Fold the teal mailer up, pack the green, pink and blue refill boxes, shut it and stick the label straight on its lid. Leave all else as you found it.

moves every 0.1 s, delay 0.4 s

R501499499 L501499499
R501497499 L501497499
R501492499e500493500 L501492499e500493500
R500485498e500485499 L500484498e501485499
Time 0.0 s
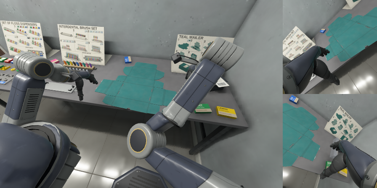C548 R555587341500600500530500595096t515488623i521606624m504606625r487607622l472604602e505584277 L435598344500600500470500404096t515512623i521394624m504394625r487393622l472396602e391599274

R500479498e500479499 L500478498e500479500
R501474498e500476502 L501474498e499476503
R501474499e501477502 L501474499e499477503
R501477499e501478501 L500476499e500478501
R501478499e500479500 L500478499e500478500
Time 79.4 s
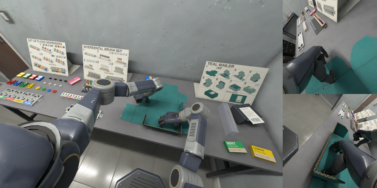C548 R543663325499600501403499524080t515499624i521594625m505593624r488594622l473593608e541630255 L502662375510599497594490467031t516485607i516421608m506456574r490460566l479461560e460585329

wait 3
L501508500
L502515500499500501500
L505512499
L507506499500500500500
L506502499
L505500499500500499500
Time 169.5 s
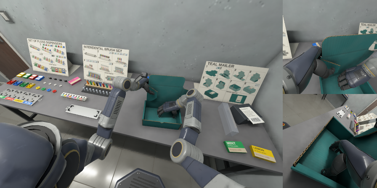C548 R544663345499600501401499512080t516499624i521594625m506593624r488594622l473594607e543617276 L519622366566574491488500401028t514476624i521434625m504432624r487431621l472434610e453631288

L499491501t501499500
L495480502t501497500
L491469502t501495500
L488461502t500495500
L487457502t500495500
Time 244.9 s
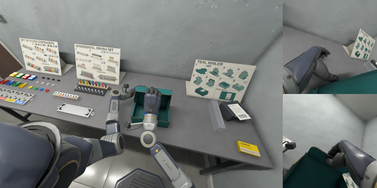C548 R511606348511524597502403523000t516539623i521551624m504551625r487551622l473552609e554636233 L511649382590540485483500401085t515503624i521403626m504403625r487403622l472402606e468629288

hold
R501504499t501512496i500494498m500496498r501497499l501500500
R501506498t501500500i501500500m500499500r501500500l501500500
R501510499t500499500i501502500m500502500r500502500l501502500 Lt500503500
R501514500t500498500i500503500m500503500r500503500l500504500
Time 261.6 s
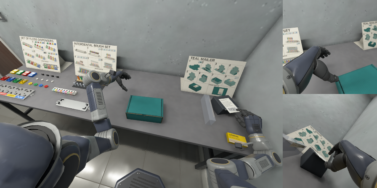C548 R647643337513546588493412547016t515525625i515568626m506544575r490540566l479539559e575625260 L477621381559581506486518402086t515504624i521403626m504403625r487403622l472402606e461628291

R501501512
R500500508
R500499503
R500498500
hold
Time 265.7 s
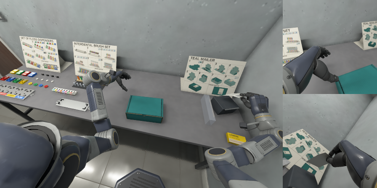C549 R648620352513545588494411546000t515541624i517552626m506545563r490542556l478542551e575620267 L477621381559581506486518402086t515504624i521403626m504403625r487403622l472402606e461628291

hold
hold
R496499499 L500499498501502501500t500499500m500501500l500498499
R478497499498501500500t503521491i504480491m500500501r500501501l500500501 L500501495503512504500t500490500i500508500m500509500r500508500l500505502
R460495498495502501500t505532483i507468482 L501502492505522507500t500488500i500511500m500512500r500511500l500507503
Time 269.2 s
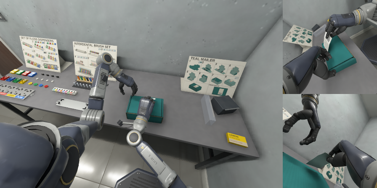C549 R511625349537545581507412546000t514543624i517551625m506545563r490542556l478542551e544635238 L480627364499600492401500513043t515482624i521424625m504424625r487423622l472421609e445613310

Rt508535480r500501500 L501499498
R502499499
hold
hold
hold
R497502502500505500500 L503502499500501500500
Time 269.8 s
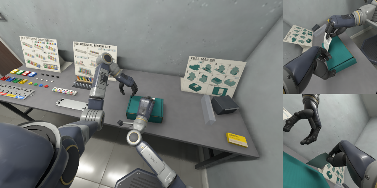C549 R511625350537545581507412547000t515543624i517551625m506545563r490543556l478542551e544635238 L480627364499600492401500513043t515482624i521424625m504424625r487423622l472421609e445613310

R494504505500509500500 L505505499e497500500
R495505501501507500500 L505506498e495500499
R499508495 L504505498e496500499
R501511490 L505504498500500500500e496500500
R502514487 L505504498e496500500
R502515487 L505504499e497499500
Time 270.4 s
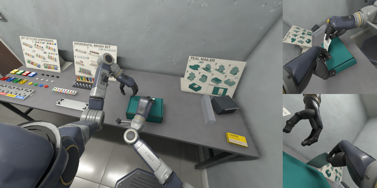C548 R510626351543545578510412546000t515543624i517551625m506545563r490543556l478542551e540634242 L481629364499600492401500514043t515482624i521424625m504424625r487423622l472421609e444613310

R501517489 L505505499e497499499
R501518491 L504506498
R502517492 L504505498
R502514494 L503503498500501500500
R502512496
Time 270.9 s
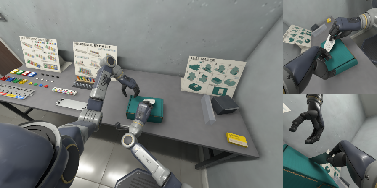C548 R510632346545545577511411545000t515543624i517551625m506545563r490543556l478542551e542634240 L483632364499600491401500514043t515482624i521424625m504424625r487423622l472421609e442614310

R502507497 L501499499500500500500
hold
hold
hold
L523505492
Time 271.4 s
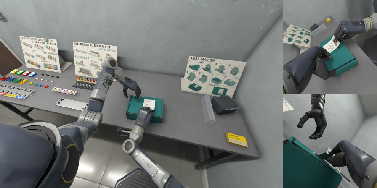C548 R510641343545545577511411545000t515543624i517551625m506545563r490543556l478542551e543635238 L485634363499600491401500515043t515482624i521424625m504424625r487423622l472421609e442614309

L546511487
R501499499 L554511487
L550508490
L540509492
L529509494
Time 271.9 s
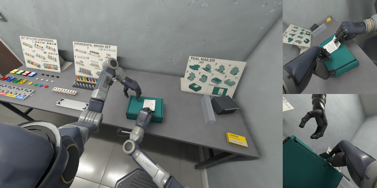C549 R511642343545545577511411545000t515543624i517551625m506545563r490543556l478542551e544635238 L488635362499600491401500515043t515482624i521424625m504424625r487423622l472421609e444615308

L516509496
L506509498
L502509499
L500509499
L500509499
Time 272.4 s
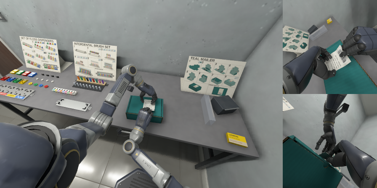C548 R511642343545545577511411545000t515543624i517551625m506545563r490543556l478542551e543635238 L512641358498600491401500515043t515482624i521424625m504424625r487423622l472421609e453617308

L499510499m499498502
hold
L499510499m499497503
hold
Lt499499501i500499501m499496503
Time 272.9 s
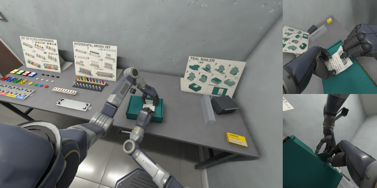C548 R511642343545545577511411545000t515543624i517551625m506545563r490543556l478542551e543635238 L514644358500600492401501515042t515483624i521425625m505426624r487423622l472421609e454618307

Rt506528486i506472484 Li500498501
R500497501t502510496i502490496 L499511498499501501500m499495503
R500496501t500499500i500501500 L499511496499502501500m498494502
R500495502t500498500i500502500 Lt499499500i500498500
R500495502t500497500i499503500 Lm499493502
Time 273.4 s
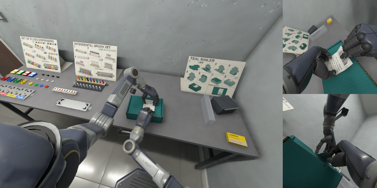C548 R511642344545545577511411545000t515543624i517551625m506545563r490543556l478542551e543635239 L514644358500600492401501515042t515483624i521425625m504427624r487423622l472421609e454618308

R501495501t500497500i499504500 Lt499499500i500498500
R501495501t501490499i499511500m500499505r500498503l500498504
R501496501t501490499i499510500m500499504r500497504l500499503 L500511497m500492502
Rt501491499m500499508r500499505l501498506
R500499498i499503500r500499503l500499503 Lm500492503
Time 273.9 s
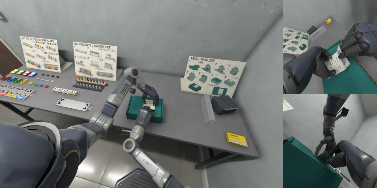C548 R511641344545545577511411545000t515538625i517553625m506545563r490543556l478542551e543635239 L514643358500600492401501517042t515482625i521425625m503426625r487423622l472421609e454618308

R500500496m500501504 Li501499500m500491503
R499500494m500500502r500500502l500500502
R498499491t500503500m500500502r500500502
R497499487t499504499r500500502 Lm500490503
R497499483t498505499m500500502r500500502l501500502 Li500500501
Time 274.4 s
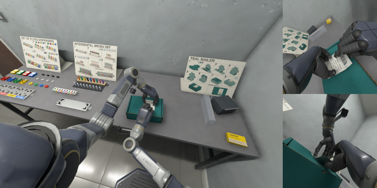C548 R511639345545545577511411545014t515525624i515564625m507543570r490541561l479539556e543635239 L514644358499600492401501517042t515482625i521424626m504426625r487423622l472421609e454618308

R495498478t497504499r500500502 Li500501500
R496497477499499501500t497504499r500500502 L498511499499500502500m498494503
R506494482494495505500t496504499 Lt496500500
R517491489490491509500t495504499 Lt495501500m498495503
R524490493489490511500t495503499 Lt494501499m497496503
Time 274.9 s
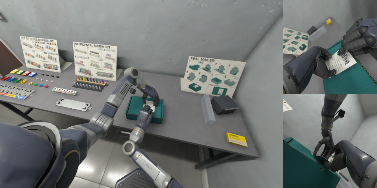C548 R511639340545545577511411545013t517526624i515564625m507543573r490541564l479539558e545635237 L514643357500600492401502517044t516481625i521423626m505422625r487423622l472421609e454618307

R527492499488491511500t499500500 Lm498497503
R528495508486494510500t501499501 Lt497502500m498498503
R527498514485498509500 Lt500501500
R525502519485501507500 Lt502501501m498498503
R521506520486502505500
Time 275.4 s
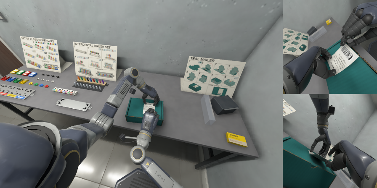C548 R516637334531558575515419556008t514531624i515564625m507543574r490540566l479539559e554637227 L514643358501600492402502517043t515481624i521424625m504421625r487423622l472421609e454618308

R512510513491502503500
R504513505496501501500 Lt503501500m498498502
R501514501
R500513500 Lt504501500m498499502
R500508500
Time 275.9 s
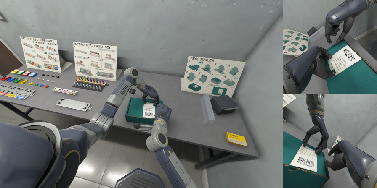C548 R530637341518580558524440576009t514530625i515564625m507543574r490540566l479539559e554637227 L515643358501600492402502518043t513482624i521424625m504423626r487423622l472421609e454618308

Rt501497500 Lt503501500
Rt501495501 Lm499500502
Rt501494501
Rt501493501 L497510500
R500504502t501492502 L497503496499498503500m499500502
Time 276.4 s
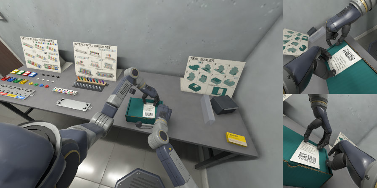C548 R530643342517582555526442578006t514533624i515564625m507543574r490541566l479539559e554637227 L515643358501600492402502518044t515482624i521424625m504423625r487423622l472421609e454618308

Rt501491502 L496496491499497503500m499501502
Rt501491502 L496496488t499500500
Rt501490502 L497498488499499501500t498500500m501501500
Rt502489502 L498501490m501501498
Rt502488502 L499504495500500501500
L498505498500500504500
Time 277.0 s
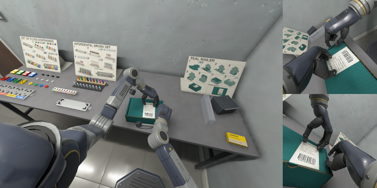C548 R530643341517582555526443578006t515533623i515564625m507543574r490541566l479539559e553637226 L514642355499600492401501516044t517483624i521424625m503423627r487423622l472421609e454619306

Rt501487503 L495503500501500507500
Rt501487503 L489502501501500510500
Rt501486503 L483502502501500510500
L479502503
Rt500485502 L477503503m501501501
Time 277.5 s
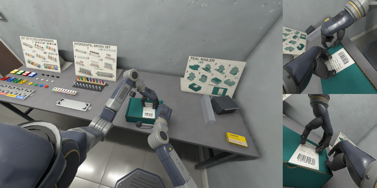C548 R530643341517582555526442578007t516532623i515564625m507543574r490541566l479539559e553637227 L512643352494600492401495515044t515483624i521424625m504423625r487423622l472421609e453621304

Rt500484502 L477503503
L479502502
Rt500483503 L485496497499500500500m500501502
L494491490499500498500
Rt500482503 L508490478499500495500m499500500
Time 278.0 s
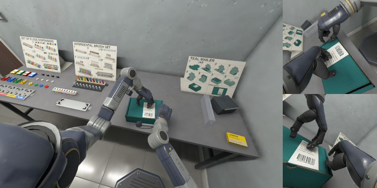C548 R531642342517582555526442578007t516532624i515564625m507543574r490541566l479539559e553637227 L503643353487599494402488515044t515483624i521424625m504424624r487423622l472421609e450620304

R500506498t500482502 L519494467499500494500e501513482
L523501466499500494500
Rt500481502 L521506471499500494500
L513508482499500496500
Rt500481502 L505509493
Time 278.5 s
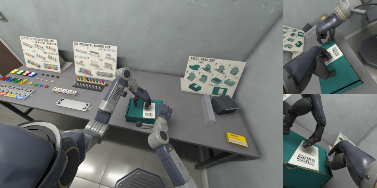C548 R531642341517582555526442578007t515531624i515564625m507543574r490541566l479539559e553637226 L501640346492599492401493515043t515483624i521424625m504425626r487423622l472421609e449622301

Rt500480502 L501509499
L500507500
L497503500501500504500
Rt500479501 L493501501501499508500
L489501502501499510500m500500501
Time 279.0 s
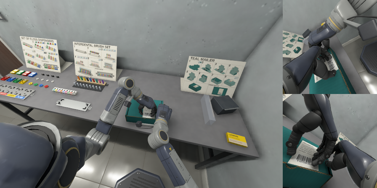C548 R531642342517582555526442577008t515531624i515564625m507543574r490541566l479539559e553637227 L509643336499600491401500515043t515483624i521424625m504425626r487423622l472421609e449628292

L486501502501500510500m500501501
Rt499479502 L483501502
L481502502
Rt499479502 L480503502
L481501502
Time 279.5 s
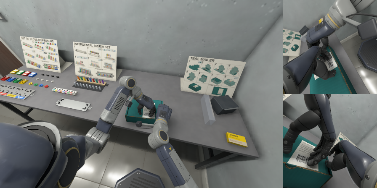C548 R531642342517582555526442577009t516530624i515564625m507543574r490541566l479539559e553637227 L506643337489599493402490515044t515483624i521424625m504423625r487423622l472421609e449628293

L486495501499500500500m500501501
L491489501499500498500
Rt499479502 L496490500
Lm500500499
L500499499
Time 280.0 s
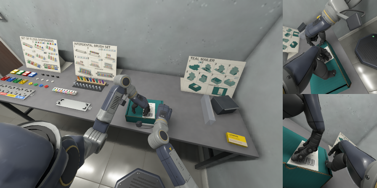C548 R531642342517581555526442577009t515530624i515564625m507543574r490541566l479539559e553637227 L497643338487599493402488515044t515483624i521424625m504424626r487423622l472421609e447628292

Rt500479503
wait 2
R499496493499499499500t500468500i500510500 L489484502500499494500t500508500i500492500m500491500r500492500l500491500e486496505
R501484489499498499500t501457497i500518500 L478469506500496489500t500512500i500488500m500487500r500488500l500488500e472492507
R508475489t500454492i500522500 L478465510504489488500e471492503
R519470491502499499500t500469492 L486467514507482488500e481497496
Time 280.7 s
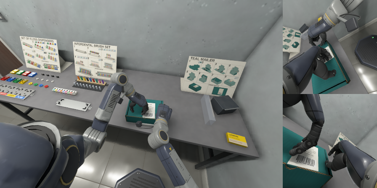C548 R531642342517581555526442577009t515530624i515564625m507543574r490541566l479539559e553637227 L495640338488599493402489515043t515483624i521424625m504425625r487423622l472421609e446627293

R531467494503500499500t500505500 L491468515508479489500
R539466497503500500500t501519504 L494470516509478490500
R542466499503500500500t499521504 L495472517509477490500
R542466499503501499500t499514502 L495473516509477490500
R541466499504501499500 L494473516509477490500
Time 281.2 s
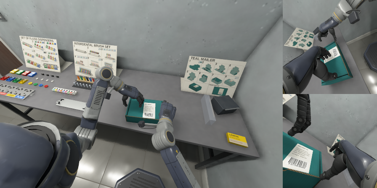C548 R535632337517581556523442578068t516481620i515586626m507543574r490541566l479539559e555637224 L488626343507600498400507499067t515494624i521413626m504412625r487412622l472410609e436624294

R541467499504501499500 L494472516509477490500
R542467499503501498500 L495472515509477490500
R539469499503500499500 L496474514509479491500
R524481499502500499500 L498484509506487494500
hold
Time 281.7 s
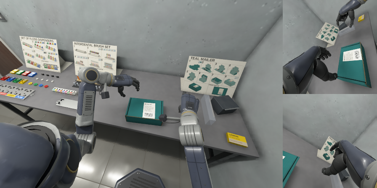C548 R557613337518578560523437574047t515504624i515588625m507543574r490541566l479539559e553637225 L485610354522595521413529460067t515494624i521412625m504412625r487412622l472410609e436627289

R500499499
hold
hold
hold
hold
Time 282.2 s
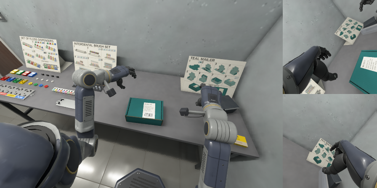C548 R572601337520575563522434572045t515505625i515588625m507543574r490541566l479539559e551636233 L483599361525589539433545441067t515494624i521412625m504412625r487412622l472410609e439629287

hold
hold
hold
hold
hold
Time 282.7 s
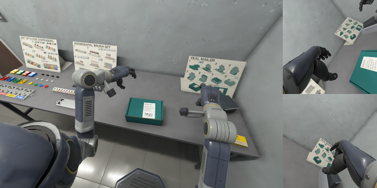C548 R572601338520575563522434571045t515505625i515588625m507543574r490541566l479539559e551636233 L483599361525589539432545442067t515494624i521412625m504412625r487412622l472410609e439629287

hold
hold
hold
hold
hold
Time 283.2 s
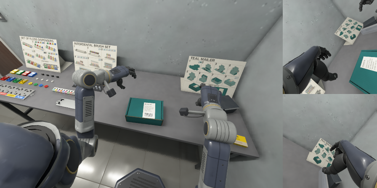C548 R572601338520575563522434571045t515505625i515588625m507543574r490541566l479539559e551636233 L483599361525589539432545442067t515494624i521412625m504412625r487412622l472410609e439629287

done
